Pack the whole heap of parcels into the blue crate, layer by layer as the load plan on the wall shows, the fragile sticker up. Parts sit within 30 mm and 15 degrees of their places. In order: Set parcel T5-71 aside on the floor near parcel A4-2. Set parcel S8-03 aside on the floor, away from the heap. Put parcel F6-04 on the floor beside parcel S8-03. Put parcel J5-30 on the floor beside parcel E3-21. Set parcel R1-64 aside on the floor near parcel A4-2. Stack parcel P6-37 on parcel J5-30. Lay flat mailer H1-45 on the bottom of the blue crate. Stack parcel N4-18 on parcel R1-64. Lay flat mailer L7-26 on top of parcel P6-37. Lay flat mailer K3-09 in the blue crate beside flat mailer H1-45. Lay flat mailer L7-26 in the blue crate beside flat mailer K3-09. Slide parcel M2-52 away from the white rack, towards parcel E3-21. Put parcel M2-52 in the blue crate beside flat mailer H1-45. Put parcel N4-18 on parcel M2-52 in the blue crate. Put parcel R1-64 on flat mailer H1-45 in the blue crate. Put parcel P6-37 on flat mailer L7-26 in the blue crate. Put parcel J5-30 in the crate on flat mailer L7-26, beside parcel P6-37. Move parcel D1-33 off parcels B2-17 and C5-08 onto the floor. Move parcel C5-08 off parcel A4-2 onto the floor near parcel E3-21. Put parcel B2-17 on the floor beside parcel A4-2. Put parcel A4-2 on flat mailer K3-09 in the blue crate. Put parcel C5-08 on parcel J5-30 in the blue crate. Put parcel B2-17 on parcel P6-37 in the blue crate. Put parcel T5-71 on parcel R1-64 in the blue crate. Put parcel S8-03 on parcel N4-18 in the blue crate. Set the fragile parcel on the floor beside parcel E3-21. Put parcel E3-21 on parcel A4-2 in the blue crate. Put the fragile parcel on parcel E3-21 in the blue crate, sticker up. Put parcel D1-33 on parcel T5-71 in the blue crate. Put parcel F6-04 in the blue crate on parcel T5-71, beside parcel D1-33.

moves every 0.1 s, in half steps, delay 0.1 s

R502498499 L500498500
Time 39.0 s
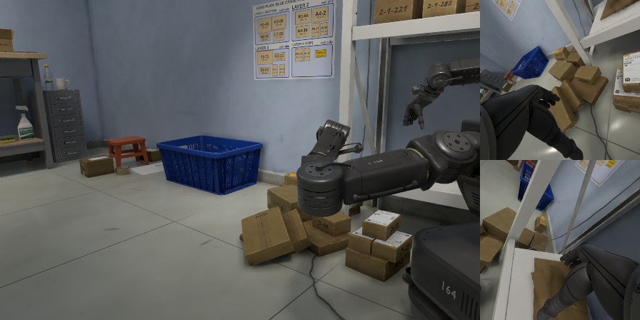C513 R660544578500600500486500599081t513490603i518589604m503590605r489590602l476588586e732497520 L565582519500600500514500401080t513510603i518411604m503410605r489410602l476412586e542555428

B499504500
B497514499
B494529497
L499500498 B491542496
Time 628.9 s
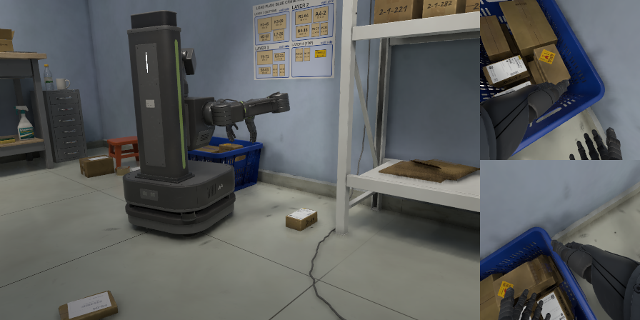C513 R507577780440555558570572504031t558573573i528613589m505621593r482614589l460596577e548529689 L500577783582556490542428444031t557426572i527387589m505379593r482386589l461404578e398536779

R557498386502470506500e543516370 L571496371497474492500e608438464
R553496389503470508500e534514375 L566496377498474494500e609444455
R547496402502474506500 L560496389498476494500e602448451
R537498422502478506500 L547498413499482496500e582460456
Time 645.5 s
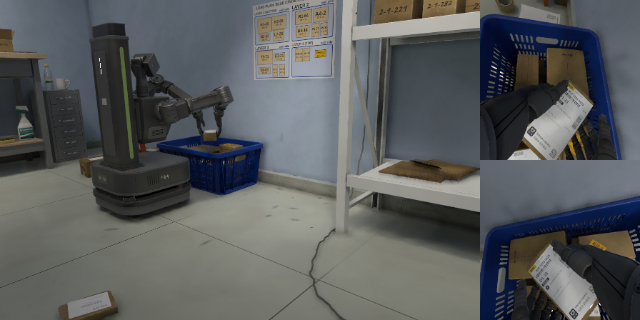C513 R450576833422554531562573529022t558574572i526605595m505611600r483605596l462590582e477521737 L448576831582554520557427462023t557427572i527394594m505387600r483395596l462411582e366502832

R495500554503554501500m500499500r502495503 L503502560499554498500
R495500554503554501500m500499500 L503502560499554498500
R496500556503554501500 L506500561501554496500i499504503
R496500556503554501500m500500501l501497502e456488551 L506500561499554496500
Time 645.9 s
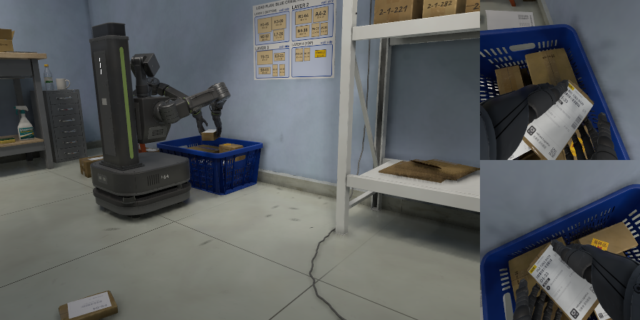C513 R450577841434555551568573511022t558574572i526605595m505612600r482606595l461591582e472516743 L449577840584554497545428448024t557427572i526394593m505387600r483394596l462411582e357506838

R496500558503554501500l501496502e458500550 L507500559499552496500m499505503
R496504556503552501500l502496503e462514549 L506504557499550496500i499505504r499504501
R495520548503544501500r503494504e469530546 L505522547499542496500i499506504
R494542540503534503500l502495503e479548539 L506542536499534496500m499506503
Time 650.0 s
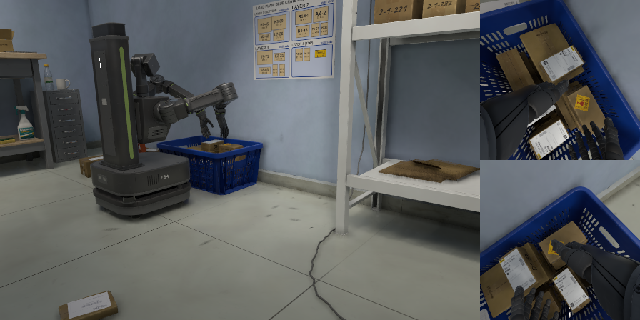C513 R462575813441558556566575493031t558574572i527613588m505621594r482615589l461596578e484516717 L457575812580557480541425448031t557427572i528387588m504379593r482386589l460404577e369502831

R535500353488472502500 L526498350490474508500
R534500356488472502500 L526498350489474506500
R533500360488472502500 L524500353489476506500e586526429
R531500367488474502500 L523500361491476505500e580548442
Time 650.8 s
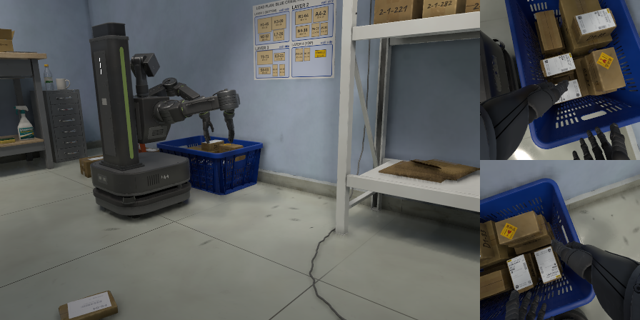C513 R472575772428561533565576502031t558574572i527613588m505621594r482615589l460596578e485523681 L464575771579562495557424468031t557427572i528387588m504378593r482386589l460404577e393509812

hold
hold
hold
hold
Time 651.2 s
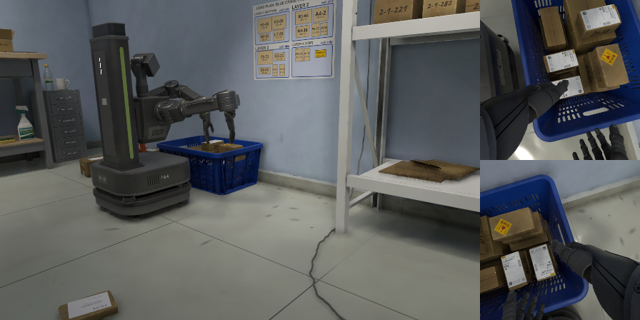C513 R473575768427562530565576502031t558574572i527613588m505621594r482615589l461596578e485524679 L465575768579562496558424469031t557427572i528387588m504378593r482386589l460404577e395511811

B499499499
B496497498
B492493495
B488489492
B484486489
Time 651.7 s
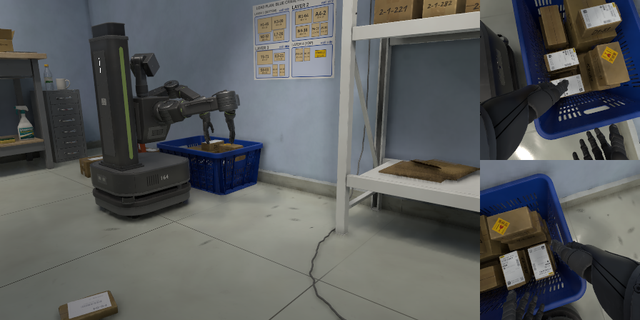C513 R473575766427562530565576502031t558574572i527613588m505621594r482615589l461596578e484524676 L465575765579562495557424469031t557427572i528387588m504378593r482386589l460404577e396511809

B480483487
B475479484
B471476482
B468473479
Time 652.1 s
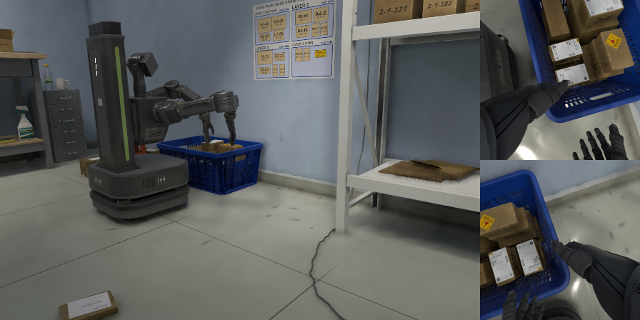C513 R474575751429562533565576499031t558574572i527613588m505621594r482615589l461596578e482524661 L466575751578562492556424467031t557427572i528387588m504378593r482386589l460404577e398511797

B465470477
B461467474
B457464472
B454462471
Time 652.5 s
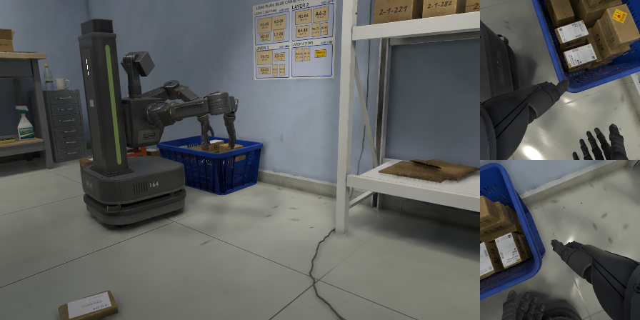C513 R475575724431562538565576495031t558574572i527613588m505621594r482615589l461596578e476524634 L467575725578562487554424463031t557427572i528387588m504378593r482386589l460404577e402511775

B452460469
B450459467
B447457466
B445455465
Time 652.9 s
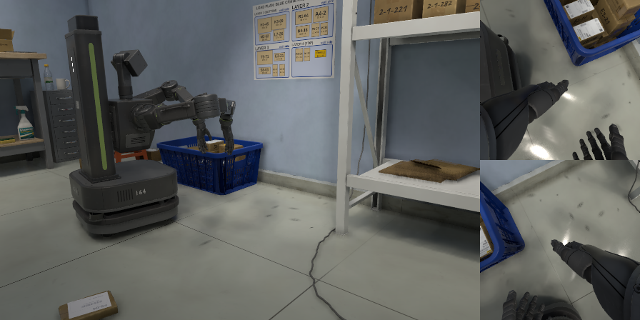C513 R472575688435562544564576489031t558574572i527613588m505621594r482615589l461596578e466524598 L465575689576562480550424458031t557427572i528387588m504378593r482386589l460404577e405511746

B444453464
B442453462
B441452462
B440451461
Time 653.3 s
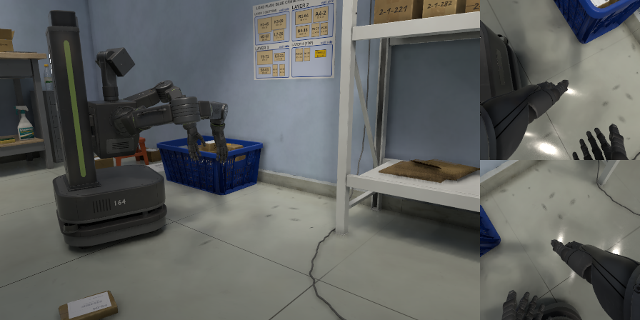C513 R466575646440562550563576482031t558574572i527613588m505621594r482615589l461596578e450524557 L458575648574562472546424453031t557427572i528387588m504378593r482386589l460404577e405511711

B440451461
B440451461
B441451462
B441451462
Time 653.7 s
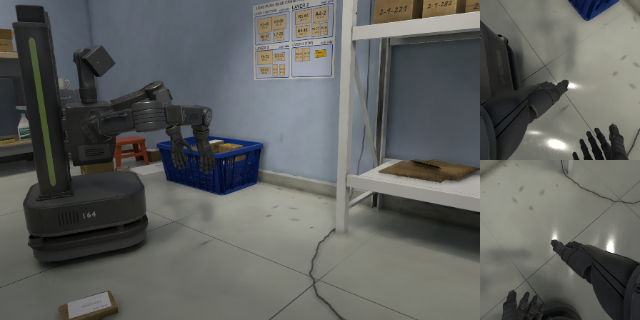C513 R454575603446562557560576475031t558574572i527613588m505621594r482615589l461596578e428524516 L447575606570562464540424449031t557427572i528387588m504378593r482386589l460404577e401511674

B442452463
B443454463
B444455464
B446456465
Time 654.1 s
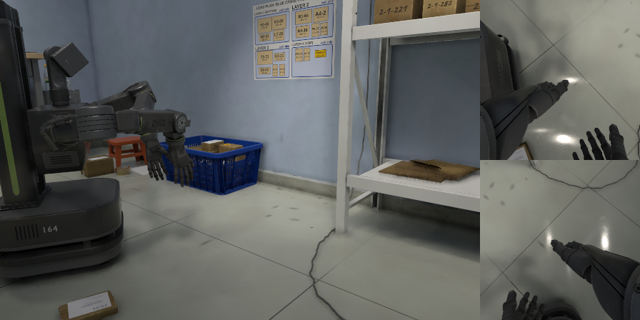C513 R438575562452562563557576469031t558574572i527613588m505621594r482615589l461596578e403524479 L431575565566562457534424444031t557427572i528387588m504378593r482386589l460404577e393511638

B448457467
B451459468
B454461470
B457464472
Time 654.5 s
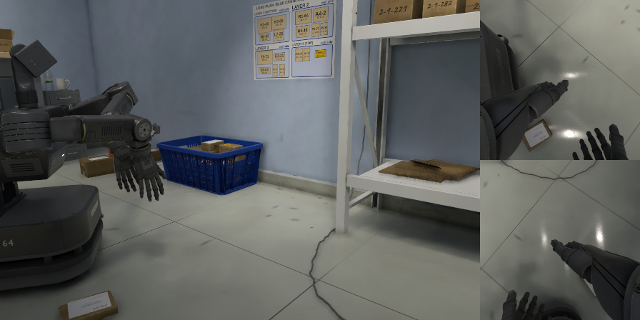C513 R419575527459562567554576463031t558574572i527613588m505621594r482615589l461596578e376524447 L413575531561562450529424441031t557427572i528387588m504378593r482386589l460404577e382511607

B459466474
B463469476
B466472478
B470475480
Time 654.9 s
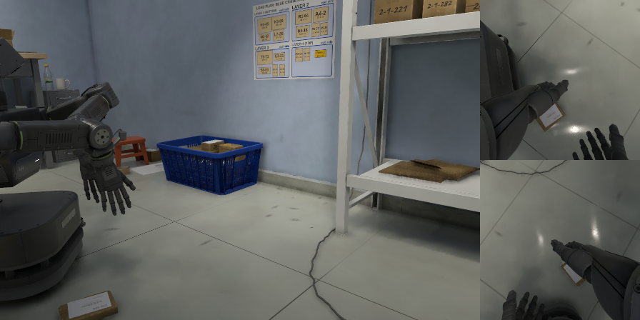C513 R402575500464562570551576459031t558574572i527613588m505621594r482615589l460596578e354524425 L396575505557562446524424439031t557427572i528387588m504378593r482386589l460404577e371511584

B474478483
B478481486
B482485488
B486488491
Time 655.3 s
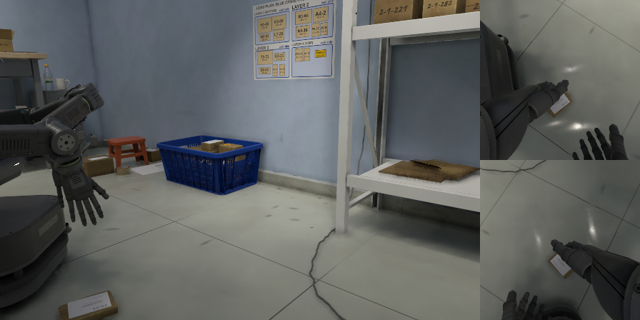C513 R390575484468562572549576457031t558574572i527613588m505621594r482615589l460596578e338524411 L384575489554562443521424438031t557427572i528387588m504378593r482386589l460404577e363511569

B491492494
B495495497
hold
hold
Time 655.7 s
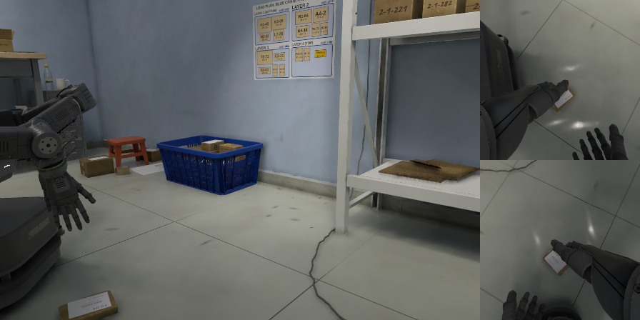C513 R385575478469562572548576456031t558574572i527613588m505621594r482615589l460596578e331524406 L380575483553562442520424438031t557427572i528387588m504378593r482386589l460404577e360511563

hold
R500520513 L504520513e512528517
R500544525503500501500 L509544527497500499500e523562532
R499568530503500503500 L513568532496500499500e530594540
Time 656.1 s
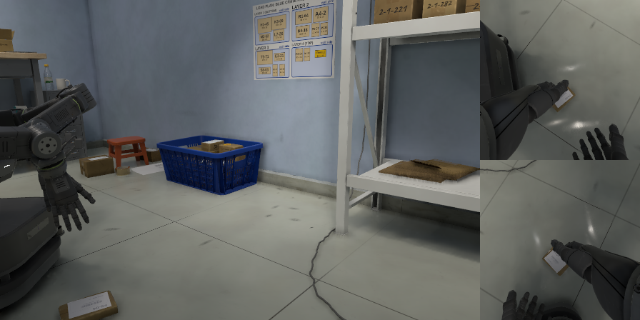C513 R385576478469562572548576456031t558574572i527613588m505621594r482615589l461596578e331524406 L380576483553561442519424438031t557427572i528387588m504378593r482386589l460404577e360512563

R496584527503502503500 L513582525e528610539
R497600516 L508600516496500499500e521622525
R497618509e519522506 L503618509497500499500e513628513
R499630503502500499500e528542514 L499632504e503642508
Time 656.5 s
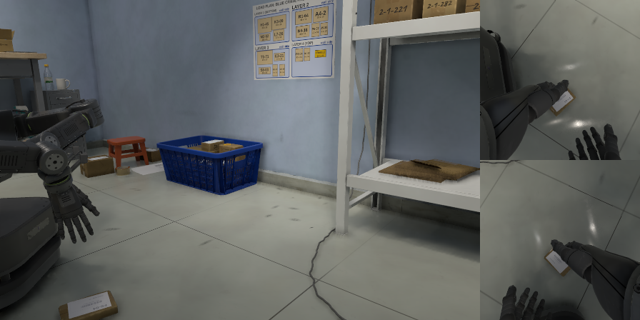C513 R385587482468560573547577457031t558574572i527613588m505621594r482615589l461596578e335527407 L382587487553560440519423439031t557427572i528387588m504378593r482386589l460404577e365527569

R498638501e531548517 L499640503e491652505
R497642499500500500500e534554520 L498642501e480654503
R497644499e536556526 L498644501e467654503
R497640499e537556530 L496642501e458644501
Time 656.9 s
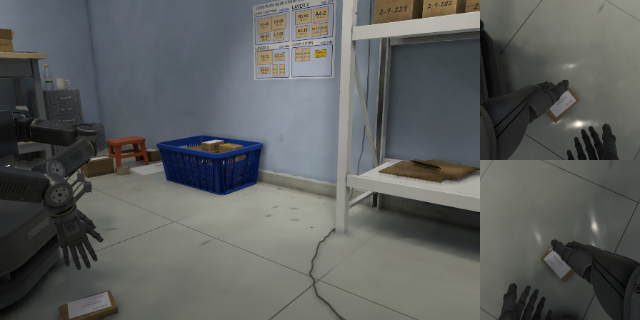C513 R385608482468559574547578458031t558574572i527613588m505621594r482615589l461596578e340533410 L382608487553560440519422440031t557427572i528387588m504378593r482386589l460404577e365549569

R498632501e531564530 L497632503e451632499
R498606501e520562523 L497608503e457600498
R498578501 L499578503
R500546500 L499546503
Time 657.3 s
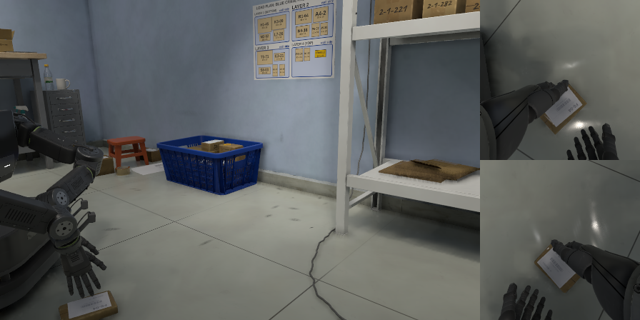C513 R385629482468559574546578458031t558574572i527613588m505621594r482615589l461596578e345542414 L382629487553560440519422440031t557427572i528387588m504378593r482386589l460404577e358570570

hold
hold
R500500500 L500502500
hold
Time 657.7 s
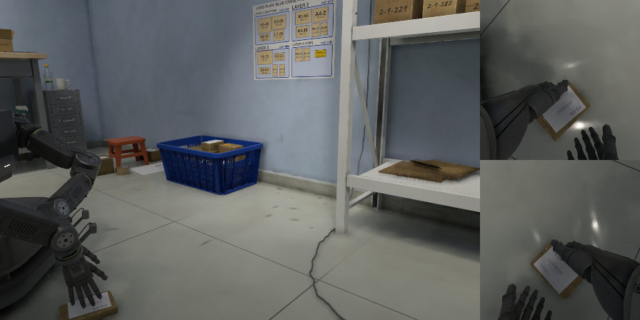C513 R385635482468559574546578457031t558574572i527613588m505621594r482615589l460596578e346546415 L382634487553559440519422440031t557427572i528387588m504378593r482386589l460404577e356574569

hold
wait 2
R500526500 L500524500e485528499
R500552500 L501550502e473544494
R500570500 L501570502e468550492
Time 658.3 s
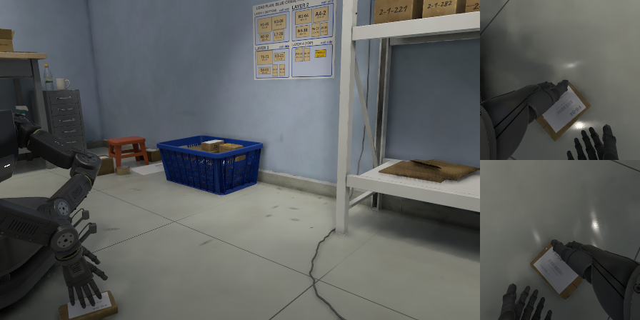C513 R385635482468560574547577457031t558574572i527613588m505621594r482615589l460596578e346546415 L382635487553559440519422440031t557427572i528387588m504378593r482386589l460404577e356574569

R500568500 L501570502502500499500e466548488
R499556498 L498558501e469542489
R500542500i500497503m500497503r500499500l500499501 L498542501i499503503m500503502r501503503l501502502e474534492
R499524503r500497502l501497502 L501524497i500501501m500501501l500501501e483522493
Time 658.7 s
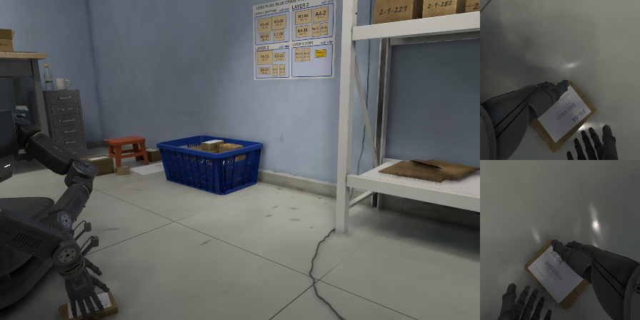C513 R385645482468559574547578458031t558574572i527613588m505621594r482615589l460596578e348552419 L382646488553560440519423439031t557427572i528387588m504378593r482386589l460404577e351582568

R496512506i499494505m500495504r500497502l501497502 L503512495t499499500i499503502m500503503r501504504l501502502
R496504508i499495504m500496503r501494504l501497502 L504504492t498498500i499505504m500507505r500506505l501503502
R494500506i500499501m500499500r500498501l500500501 L504500492t497497499i499508506m500511507r501509506l502505504
R496498506t499501500i500499501r500499501l500499501 Lt495496499i499509506r501508505l501505503
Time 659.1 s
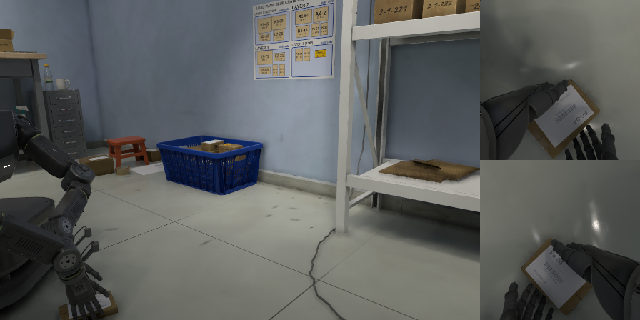C513 R385649483468560574547578457026t558574572i527608592m505616598r482611592l461593580e349554420 L382649487553560440519423439027t557426572i527390591m504382597r483390593l461406580e349585566

Rt498502500i500496503m500498501r500498502l501497502 Lt496497499m500510506r501508504l502506504
Rt496503499i499492505m500494505r501494504l501496503 Lt503503501i500501500m501500500r500500499l500501500
Rt497502499i499490506m500491506r501491506l502495503 Li500499499r500499499
Rr501493505 Ll499498499
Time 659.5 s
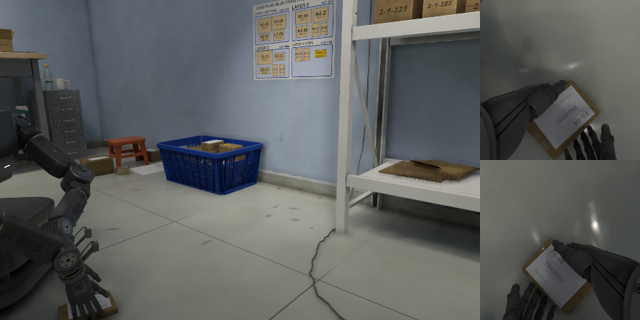C513 R385649483469560573547577457025t556575572i527609592m505617597r482611592l462591582e349554420 L382649487553561441519424439019t553423571i526395595m504388600r483394595l463412584e348585566

Rt497501499i499492505m500492504r501492505 Lm500501501
Rt504497501i499500500m499500500r500499501l499503498 Lt501500500
Li500504503m500503503r500504503
Ri500501499 L503496497i500505504m500504503
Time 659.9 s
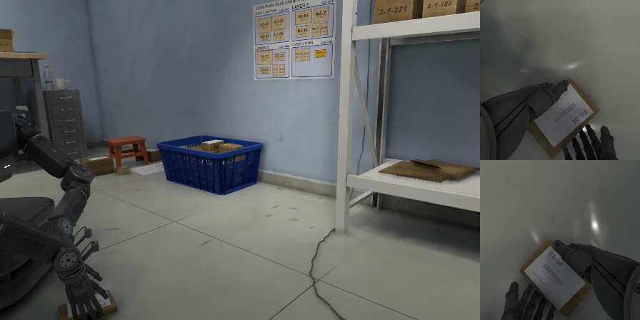C513 R385649483469561573547577456020t553576571i527605595m505613600r483606595l463587584e349554420 L382649487553561441520424438027t557427573i527391592m504384597r483390593l462410582e348585566

R497486505m500499501 L503486497i500505504m500505503r501505504
R497472505 L503472497i500505504r501505504
R497450505i500497502m500497502r501496502 L503450495i500505503m501505503r501505503
R497434505i500497503 L501432496i499505503r500506503
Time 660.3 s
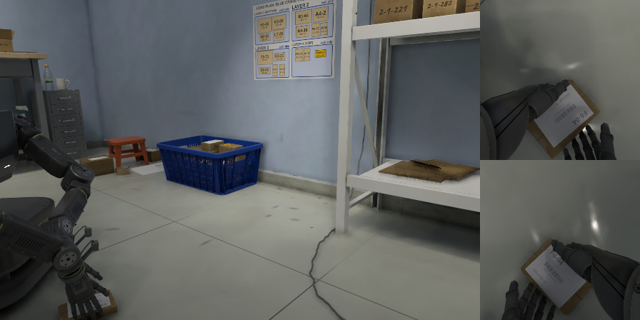C513 R385648483469560573547577456026t558574573i526608592m504616598r482609593l462590582e349553420 L383648487553561441519424438024t558426573i527393594m505386599r483392594l462410583e349584566

R497418505503500501500i500496503m500495503r502495503 L503416495
R497408505i500495504r502494504 L503406497i499505502r500505503e536446513
R496396506m500495503 L503396497m500504502e542434511
R496388506i499495504m500495503r501494504 L503388495e547416509
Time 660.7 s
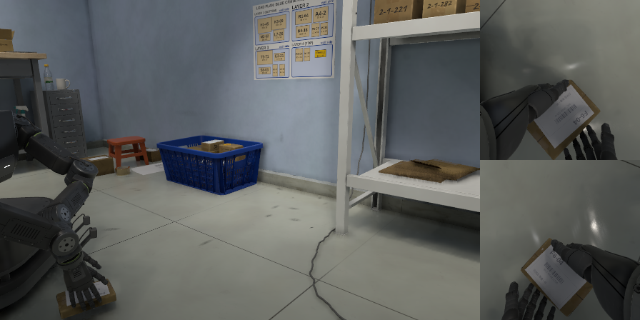C513 R385637483469561573547577456026t558574573i527608593m505615598r483609593l462590582e346547416 L383637487553561441519424438023t558426573i527394594m505386599r483393595l462410583e352580568

R496378506i499494503m500494503r501493504 L503378495r500505503e547406507
R496370506i499494503 L503368495i499504503l500500499e547388503
R494362506m500495503r501493504 L503362495e545374502
R494360508i499495503m500495503r501494504 L503358495m500504503e539364502
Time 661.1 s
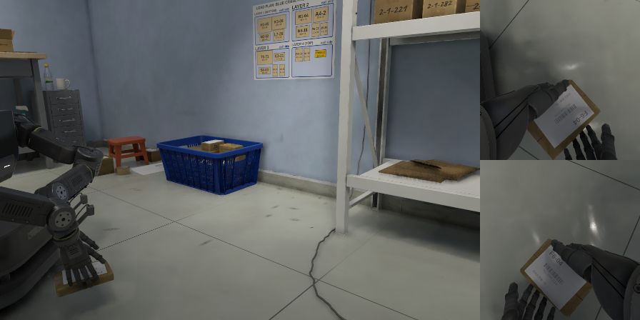C513 R385619483470561573547576456024t558574573i527606594m505613599r483607594l462590582e342539411 L383620487553561441520424438023t558426573i526394593m505386599r483393595l462410582e360566569

R494358508r501494504 L501358496e530360501
R494360508m500495504 L501358496r501506504e520364502
R496370508503492503500r501493504e485472492 L500370494495494497500m500505503l500500501e509374495
R496388508503484503500e491464499 L500386494495488497500i499506504e503388491
